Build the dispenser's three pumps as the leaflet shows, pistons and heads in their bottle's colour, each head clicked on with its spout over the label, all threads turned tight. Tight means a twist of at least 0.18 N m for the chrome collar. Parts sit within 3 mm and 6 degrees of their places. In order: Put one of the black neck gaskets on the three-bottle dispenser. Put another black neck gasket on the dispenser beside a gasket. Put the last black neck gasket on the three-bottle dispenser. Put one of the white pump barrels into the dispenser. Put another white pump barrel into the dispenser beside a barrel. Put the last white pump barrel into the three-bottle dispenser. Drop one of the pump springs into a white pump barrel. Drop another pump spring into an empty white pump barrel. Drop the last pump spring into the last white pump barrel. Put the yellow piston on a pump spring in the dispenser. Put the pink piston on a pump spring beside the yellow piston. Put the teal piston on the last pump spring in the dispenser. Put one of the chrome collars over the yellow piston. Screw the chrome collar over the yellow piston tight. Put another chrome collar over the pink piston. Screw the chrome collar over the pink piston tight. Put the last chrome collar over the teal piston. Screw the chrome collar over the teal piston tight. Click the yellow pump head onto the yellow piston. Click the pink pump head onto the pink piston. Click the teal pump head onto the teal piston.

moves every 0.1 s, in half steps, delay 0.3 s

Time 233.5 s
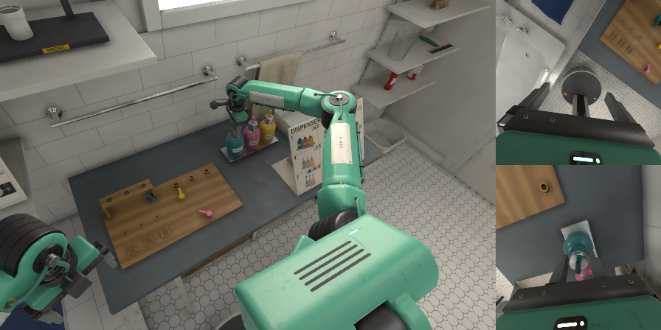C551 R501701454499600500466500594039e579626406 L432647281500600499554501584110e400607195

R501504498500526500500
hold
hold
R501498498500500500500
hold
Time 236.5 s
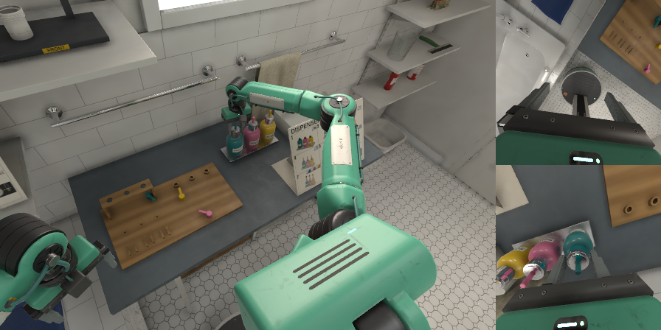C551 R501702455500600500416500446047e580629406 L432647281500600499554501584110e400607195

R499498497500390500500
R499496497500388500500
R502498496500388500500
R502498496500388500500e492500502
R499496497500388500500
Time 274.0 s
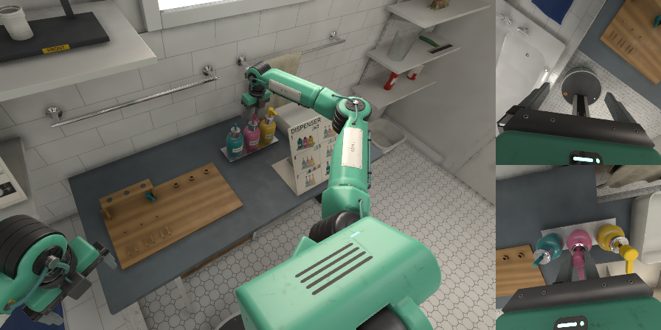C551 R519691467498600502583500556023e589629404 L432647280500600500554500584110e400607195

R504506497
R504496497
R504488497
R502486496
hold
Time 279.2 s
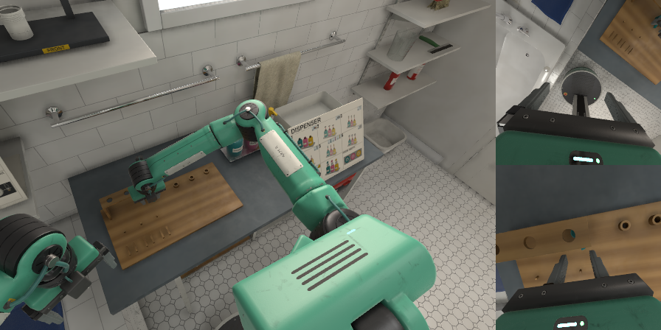C551 R426722378487597520583500555044e515632396 L432647281500600499554501584110e400607195

hold
hold
R501518503502498501500
R499538506
R496546507e486522492
R496538507
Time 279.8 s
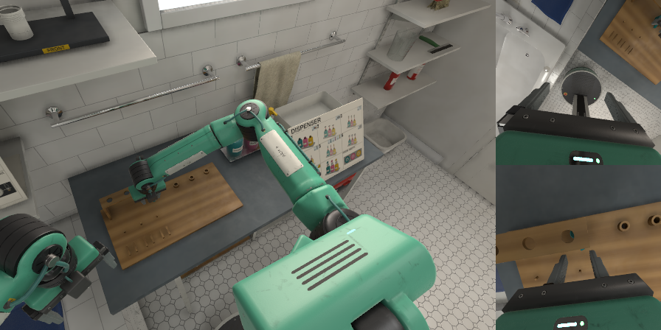C551 R426722378487597520583500555044e515632396 L432647281500600499554501584110e400607195

R498520504
R500506500
hold
hold
R503498499500500500463
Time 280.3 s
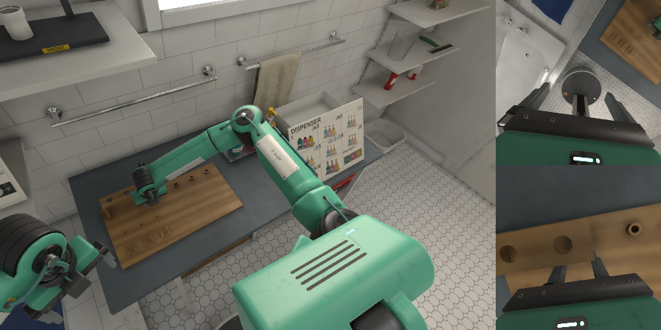C551 R425731380486597520583500556044e513637395 L432647281500600499554501584110e400607195

hold
hold
hold
hold
R501498498499500502497
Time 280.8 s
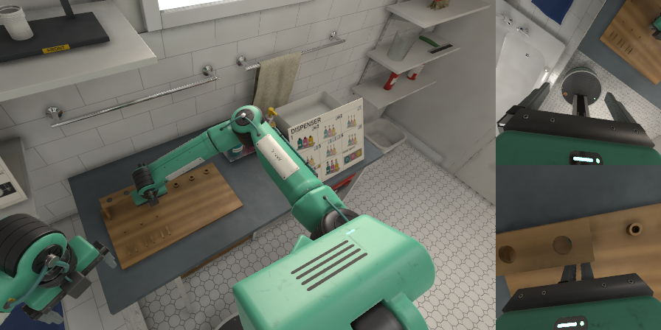C551 R425731380486597520583500556009e513637395 L432647281500600499554501584110e400607195

hold
R503498499500500500500
hold
R502498496
R514494478
R528490461
R543490455
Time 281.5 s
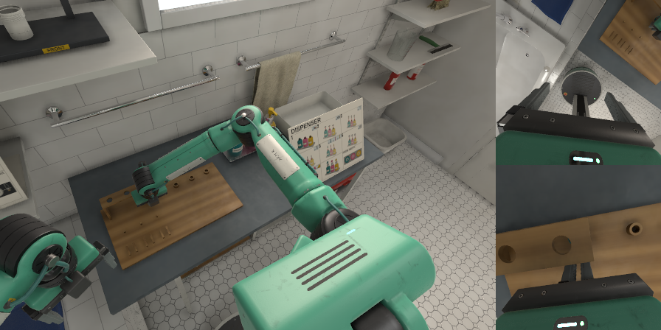C551 R425731380486597520583501556009e513637395 L432647281500600499554501584110e400607195

R553494458
R561496472
R565498486
R563504494
R553508495
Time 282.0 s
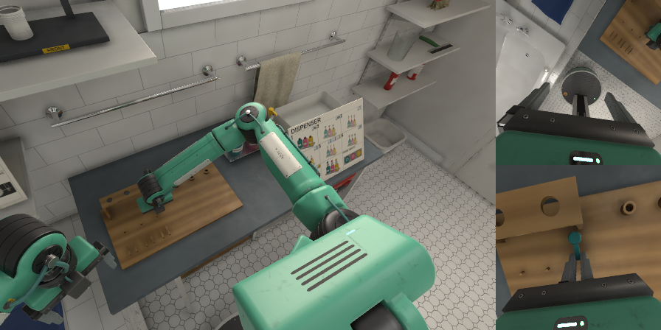C551 R433730372486597520583501556009e517635397 L432647281500600499554501584110e400607195

R531506497
R510500499500500500529
hold
hold
R501498498
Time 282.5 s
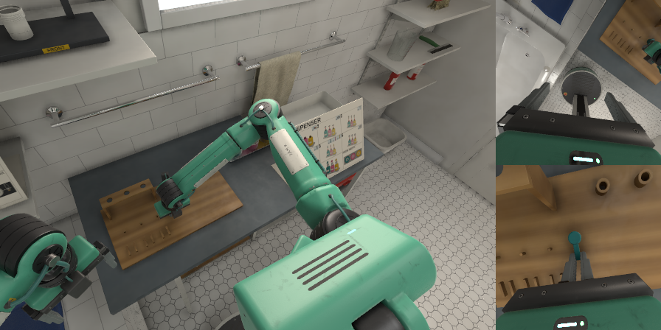C551 R447731370486597520583501556009e526634401 L432647281500600499554501584110e400607195

hold
hold
R495500509492500493500
R489502519482500488500
R486502525478500486500
R486502525478500486500e485510494
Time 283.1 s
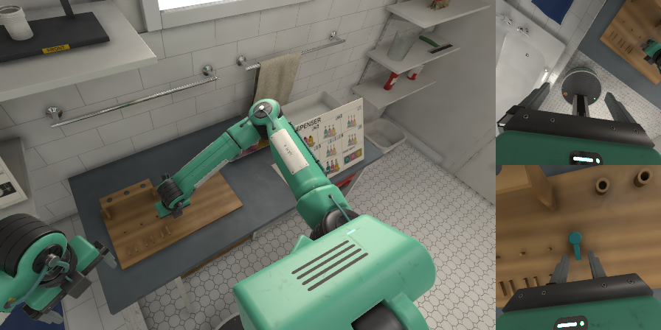C551 R447731370486597519583501556038e526634401 L432647281500600499554501584110e400607195

R485502524482500488500
R486502522486500492500
R493502512493500496500
hold
hold
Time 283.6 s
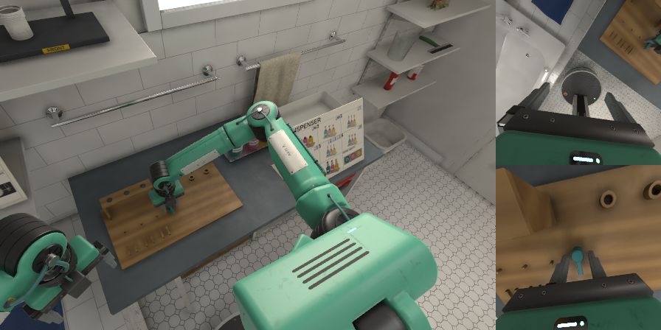C551 R443732376498600503583501556038e525636400 L432647281500600499554501584110e400607195

R501498498500500500462
hold
hold
hold
hold
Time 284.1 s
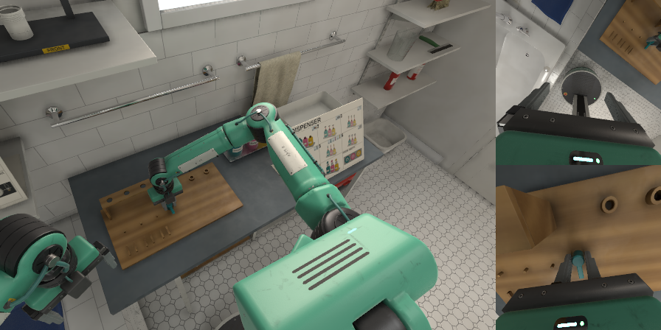C551 R442732378500600499583501556023e524637400 L432647281500600499554501584110e400607195

hold
R504470502
R509440509
R523422529
R541424546
R554436564
R561450572e571474516
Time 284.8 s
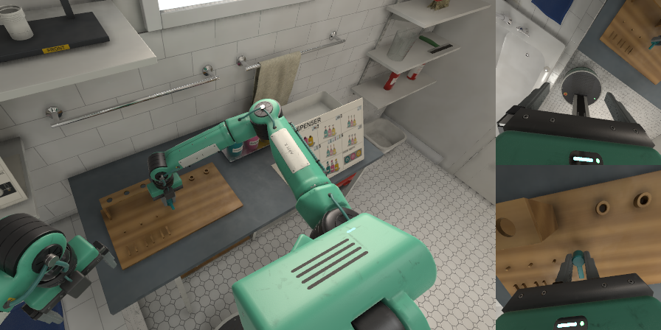C551 R443725379499600499583501556023e526635401 L432647281500600499554501584110e400607195

R562456578
R560456577
R561456575
R563456576
R563456576
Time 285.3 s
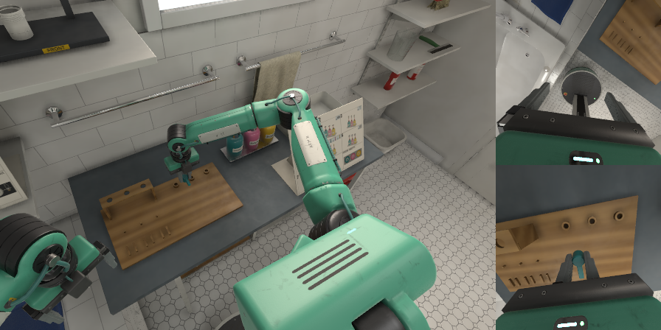C551 R457710398499600499583501556023e545627406 L432647281500600499554501584110e400607195

R563456576e555492500
R561456575e551492499
R561456575e545494497
R560456577
R560456574
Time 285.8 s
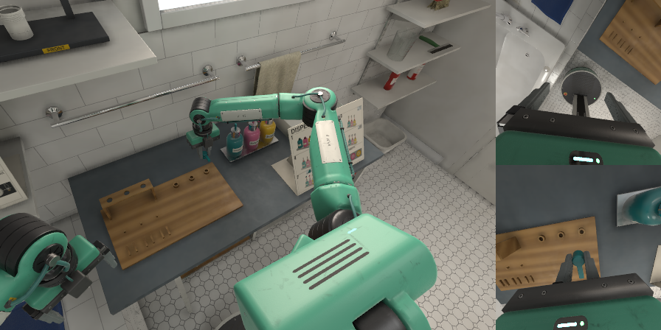C551 R474698419499600499583501556023e564626407 L432647281500600499554501584110e400607195

R561456575503500499500
R561458575
R561458575
R559462571e513494498
R543492551e505496498
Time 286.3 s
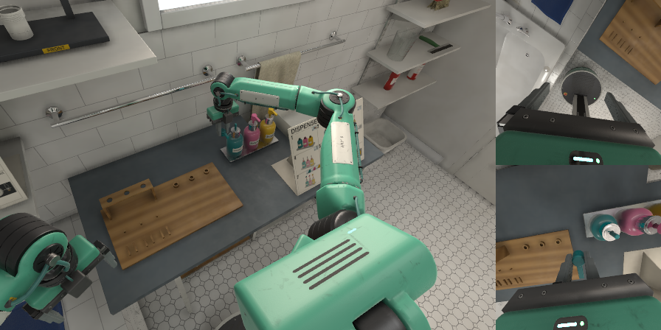C551 R490687440499600500583501556023e577625406 L432647281500600499554501584110e400607195

R526520528
R510522510
hold
hold
hold
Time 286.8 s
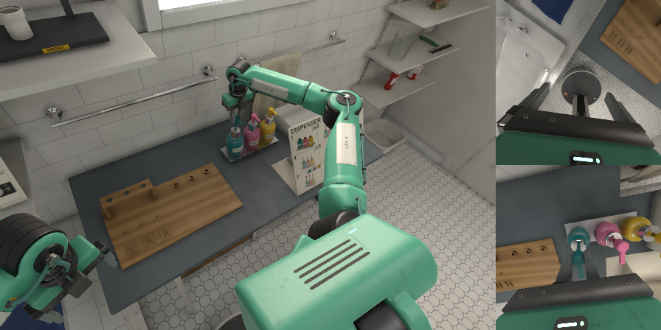C551 R501685455500600500583500556023e582625405 L432647281500600499554501584110e400607195

hold
hold
R500498496
R498498495
hold
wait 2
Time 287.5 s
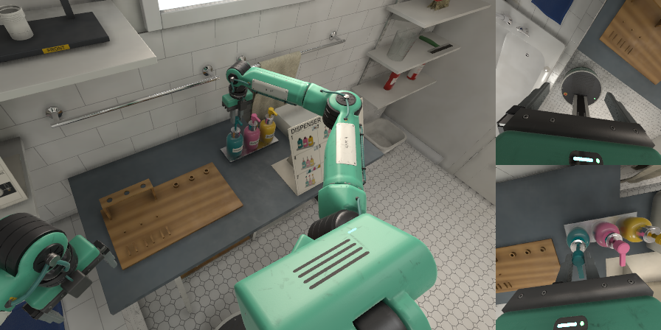C551 R501686454500600500583500556023e582626405 L432647281500600499554501584110e400607195

R500502496
R500506496
R501514498
R501520498
R501524498
R500526496
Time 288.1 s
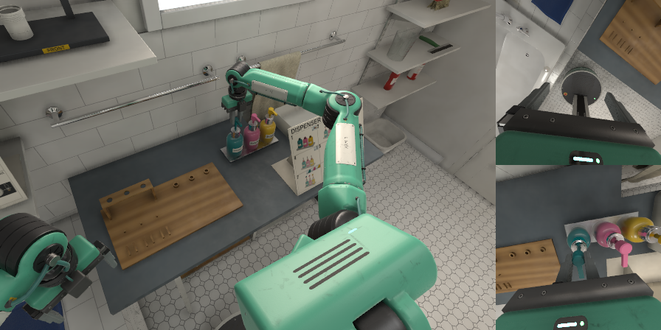C551 R501687454499600500583500556023e581626405 L432647281500600499554501584110e400607195

R502530496
R503538499
R503536499
hold
hold
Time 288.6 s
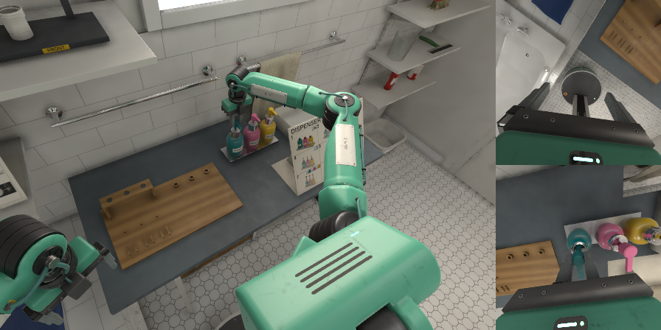C551 R501691454499600501583500556023e581627406 L432647280500600500554500584110e400607195

R503518499
R503506499
R503496499
R502488496
R502486496
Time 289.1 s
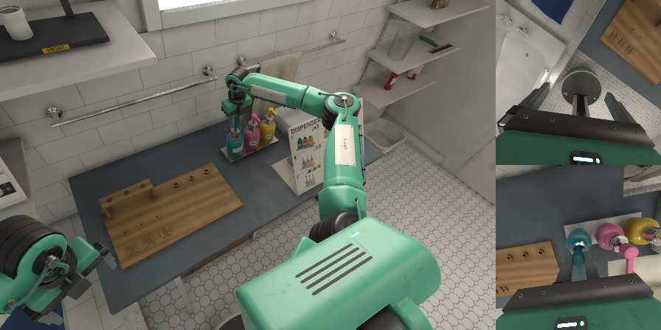C551 R501691454500600501583500556023e581627406 L432647281500600499554501584110e400607195

hold
hold
hold
R501498494502500501507
R501504494504500502500
R503504495
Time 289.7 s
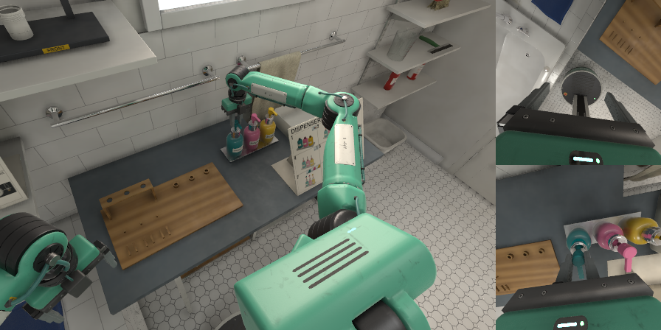C551 R501690454500600500583500556023e581627406 L432647281500600499554501584110e400607195

hold
hold
R502500496500500500515
hold
R501494498
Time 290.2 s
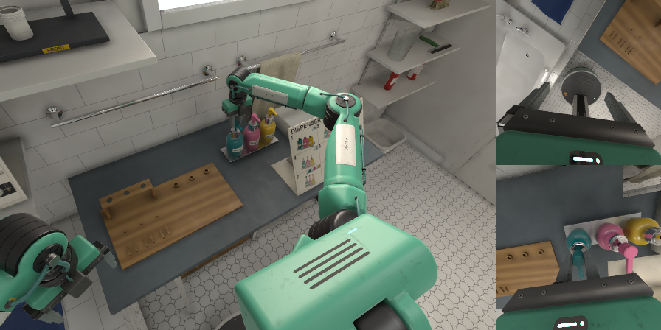C551 R501691454499600502583500556023e582628405 L432647281500600499554501584110e400607195

R499476497
R499452497
R500428496e494478499
R501412494500500500540e495470497
R507408479498500499540
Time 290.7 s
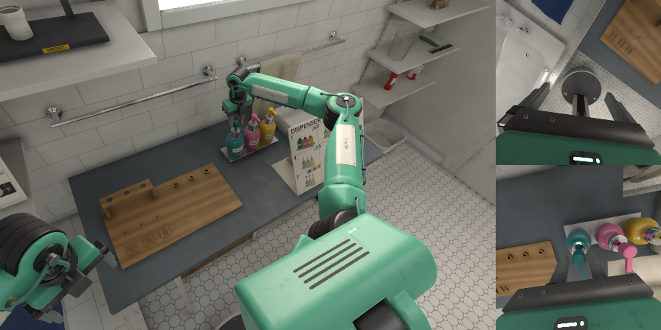C551 R501691454499600502583500556038e583627405 L432647281500600499554501584110e400607195

R514416462498500499536
R524430445
R527444435498500499500
R523462442
R517476457
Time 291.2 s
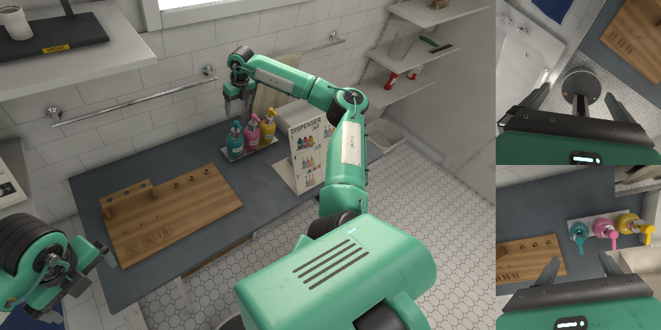C551 R502669450499600501583500556080e585622404 L432647281500600499554501584110e400607195

R509488475
hold
hold
hold
hold
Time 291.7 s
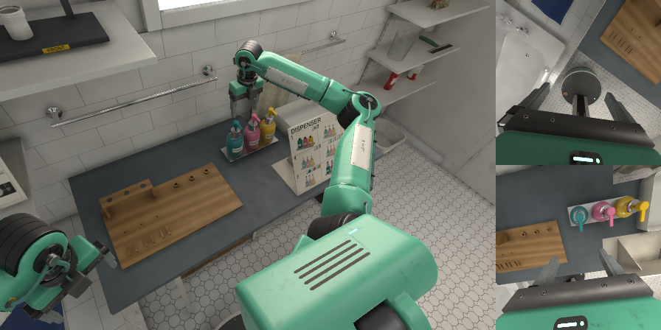C551 R508660438499600501583500556080e593623402 L432647281500600499554501584110e400607195

hold
hold
hold
hold
hold
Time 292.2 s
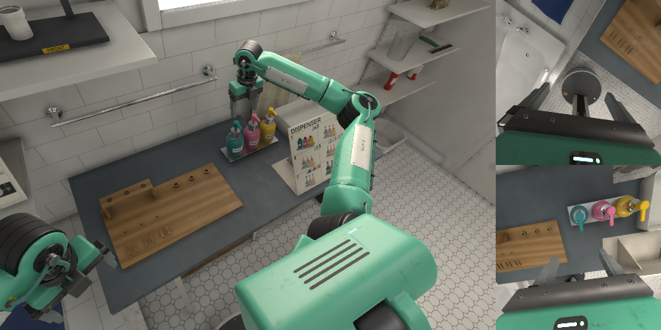C551 R508660438499600500583501556080e593623402 L432647281500600499554501584110e400607195

hold
hold
hold
hold
hold
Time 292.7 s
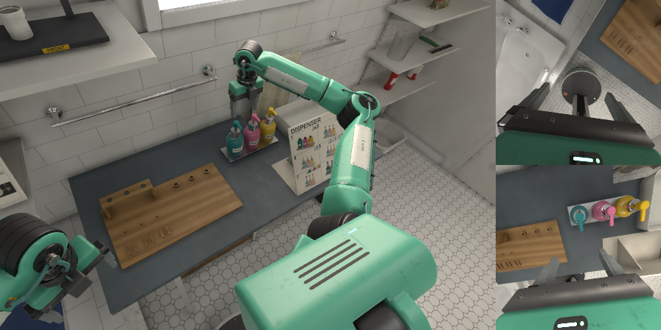C551 R508660438499600500583501556080e593623402 L432647281500600499554501584110e400607195

done
